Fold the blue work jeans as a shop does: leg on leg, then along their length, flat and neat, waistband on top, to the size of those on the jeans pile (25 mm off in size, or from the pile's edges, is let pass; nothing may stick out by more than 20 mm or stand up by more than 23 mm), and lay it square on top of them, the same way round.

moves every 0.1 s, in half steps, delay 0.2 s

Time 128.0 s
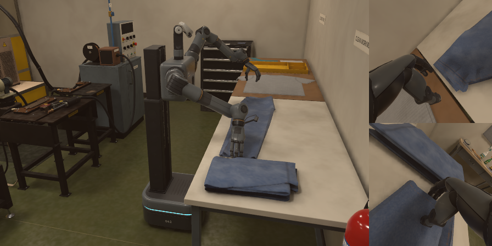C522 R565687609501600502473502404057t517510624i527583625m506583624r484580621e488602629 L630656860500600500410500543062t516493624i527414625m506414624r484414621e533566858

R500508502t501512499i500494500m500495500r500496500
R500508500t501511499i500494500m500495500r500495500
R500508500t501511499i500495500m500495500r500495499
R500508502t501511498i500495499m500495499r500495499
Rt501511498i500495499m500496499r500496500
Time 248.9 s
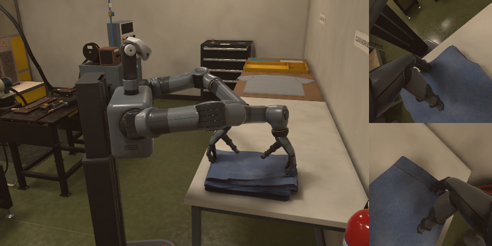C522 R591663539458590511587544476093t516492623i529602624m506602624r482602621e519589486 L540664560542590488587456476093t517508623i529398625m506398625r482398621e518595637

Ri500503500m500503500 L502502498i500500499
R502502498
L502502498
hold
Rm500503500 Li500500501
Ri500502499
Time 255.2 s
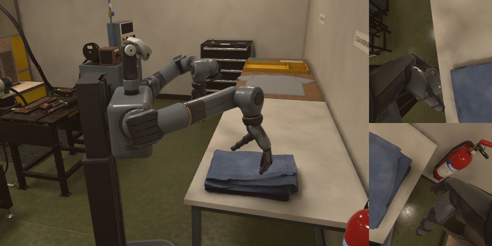C522 R549630490458589519581546464096t517488622i529601625m506606625r482606621e467584449 L518630594508583445515444418096t517512622i529396624m506394625r482394621e489587681

R474496493500502500500 L498496526498528500500
R478496493i500503499 L499496520498526500500
L499498512500516498500
R498498498 L500500504500506498500
hold
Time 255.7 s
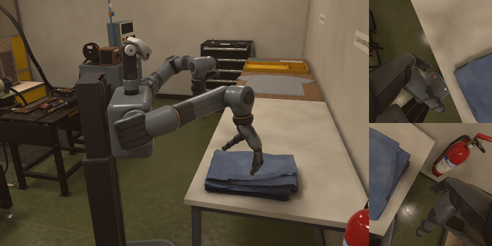C522 R542629488458589520580546462096t516487622i529605624m506607625r482607621e461585448 L517628601495582442493442419096t517512622i529398625m506393625r482393621e481588686

R500500500
hold
hold
hold
hold
R502500500
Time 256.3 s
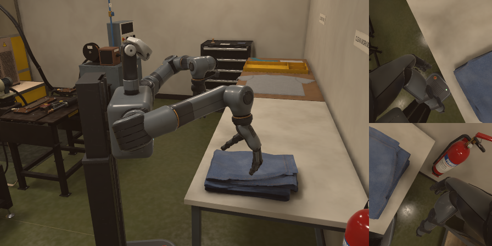C522 R542629488458588520580547462096t516487622i529606623m506607625r482607621e461585448 L517629601495582443492442419096t517512622i529398625m506393625r482393621e481588686

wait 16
R498500500
hold
hold
hold
hold
hold
L509502480502488502500t500498501i500498500m500502500r500503500
L518502459502474502500t500499500i500497499m500501500r500502500e552492465
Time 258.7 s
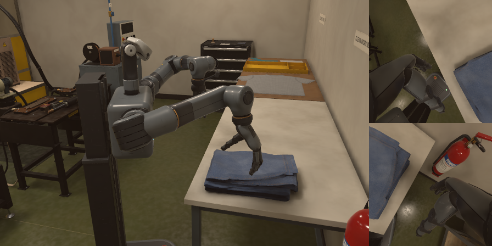C522 R542629488458588520580547462096t516487622i529606623m506607625r482607621e461585448 L517629601495582443492442419096t517512622i529398625m506393625r482393621e481588686

L527502447502470502500t500499500i500497499
L527504443504470502500
L527506441504470500500
L527508441502470500500i500501500
R500500502 L527508441502470500500
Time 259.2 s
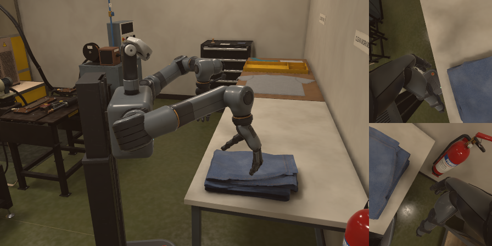C522 R542629488458588520580547462096t516487622i529606623m506607625r482607621e461585448 L524630588508584446515445418096t517511622i529394624m506394625r482395621e497587674

L530510438502470500500m500501500r500501500
L530512436502470502500
L530512436502470502500t500499501i500501501
L528512437502470500500m500501500
L528514437502470500500r500501500
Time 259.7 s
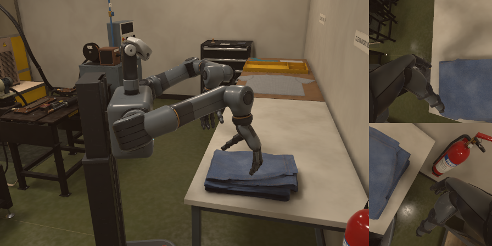C522 R542629488458588520580547462096t516487622i529606623m506607625r482607621e461585448 L533633571521585452539448424096t517511622i529396624m506395625r482396621e510586655

L526516439502470500500m500501500e522496431
L525516441502470500500m500501500e518498433
L523516443502470500500e514500437
R500498500 L521516447502472500500t500499500i500501500m500501500
L519518451502472500500
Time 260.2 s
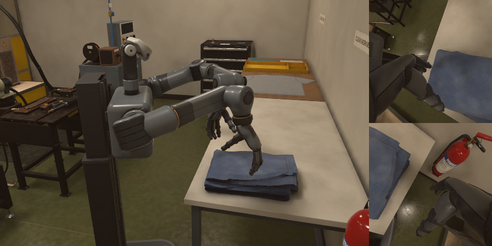C522 R542629488458588520580547462096t516487622i529606623m506607625r482607621e461586448 L540637555532587463560451437096t517510623i529397624m506396625r482397621e516586636

L517518457502470500500i500501500r500501500
L512518461502470500500m500501500
L508520466502470502500m500499500
L505520474502470502500t500499501m500501500
L503520478502472500500
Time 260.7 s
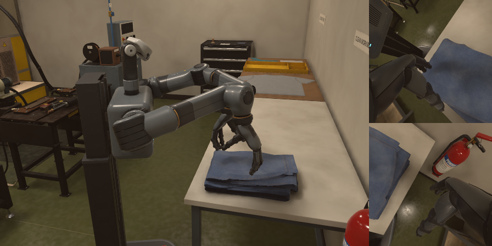C522 R542629488458588520580547462096t516487622i529606623m506607625r482607621e461586448 L545643544540589476576454455095t517509623i529398625m506397625r482398621e518589621

L499524484500478500500
L495526490500486500500
L494530492500488500500
L496534494500488502500
L496532496500488502500
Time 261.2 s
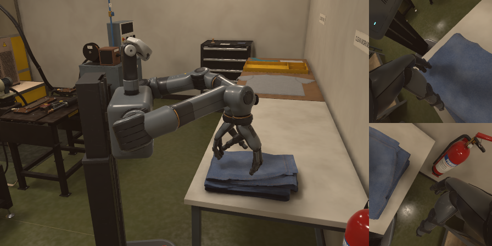C522 R542629488458588520580547462096t516487622i529606623m506607625r482607621e461586448 L544650540543589485584455470093t517508623i529398625m506398625r482398621e518592616

L496528496500490502500
L494526498
R498500500 L494522500
L496520502
L496518502
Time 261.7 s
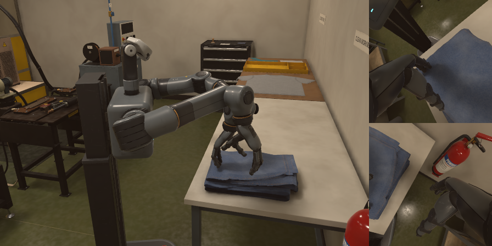C522 R542629488458588520580547462096t516487622i529606623m506607625r482607621e461586448 L543657539542590489587456476093t517508623i529398625m506398625r482398621e519596615

L494516502
L494514502
L496512502
L496508502
hold
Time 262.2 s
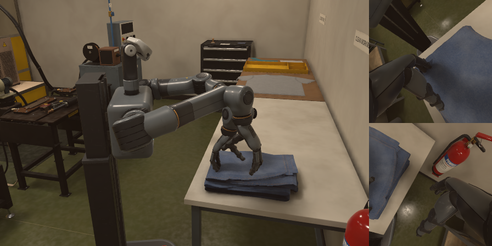C522 R542629488458588520580547462096t516487622i529606623m506607625r482607621e461586448 L542662539542590488586456476093t517508623i529398625m506398625r482398621e519598616

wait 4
L500500502
hold
L500500502500498500500
hold
hold
hold
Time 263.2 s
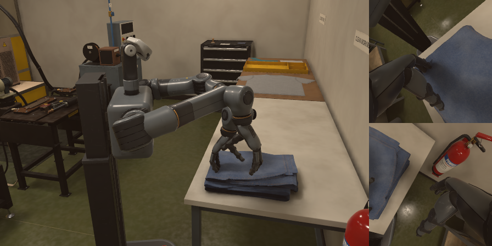C522 R542629488458588520580547462096t516487622i529606623m506607625r482607621e461586448 L542662539542590489587456476093t517508623i529399625m506398625r482398621e519598616

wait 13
Li500501501
hold
hold
hold
Li500499500
hold
hold
hold
L498500502
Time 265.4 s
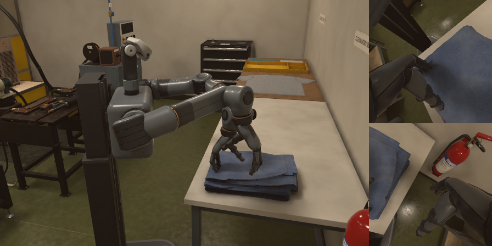C522 R542629488458588520580547462096t516487622i529606623m506607625r482607621e461586448 L542662539542590489587456476092t517508623i528400625m506398625r482398621e519598616

L494502502
L494504504
L492506504i500498499
L490506503
L490504501
L490502501i501494498
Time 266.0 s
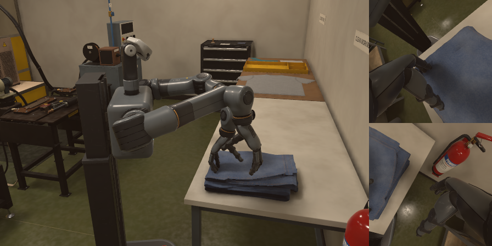C522 R542629488458588520580547462096t516487622i529606623m506607625r482607621e461586448 L540663540542590489587456476091t517508623i528402626m506398625r482398621e519598618

L490502501i501493497
L490502501i501492497
L490502503i501493496
L488502503i501492496
L488502503
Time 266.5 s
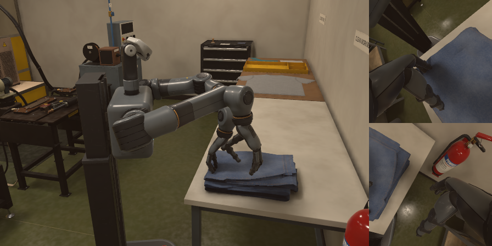C522 R542629488458588520580547462096t516487622i529606623m506607625r482607621e461586448 L538664540542590489587456476093t517508623i529399625m506399625r482398621e519598619

L490500503m500499500
L490500503i500500499
L490502503i500502501
L490502501i500503502
L492500502i500503502
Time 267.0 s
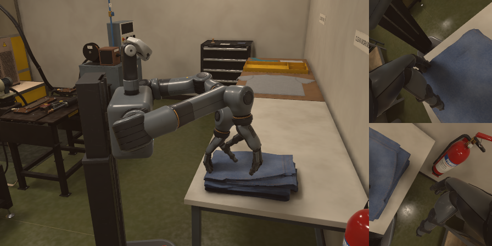C522 R542629488458588520580547462096t516487622i529606623m506607625r482607621e461586448 L535664541542590489587456476094t517508623i529396622m506399625r482398621e519598620

L494500502i500501501
Li500498500
Li500498500m500498499
hold
hold
L500494502
